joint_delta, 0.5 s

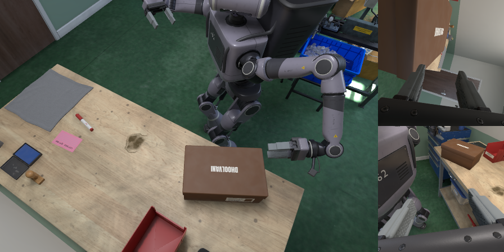R joints 78 37 -40 94 -47 90 -54, 381 -100 304, -32 84 -44, 87 45 21, 94. L joints 39 143 -110 92 38 87 -43, 116 605 179, 93 -29 -24, 23 -7 97, 56. Torso joints 360. Camera 514 895 977, -13 -51 -85, -97 25 0

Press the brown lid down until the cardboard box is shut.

R500500500500500500500500 L293527733548534339603500
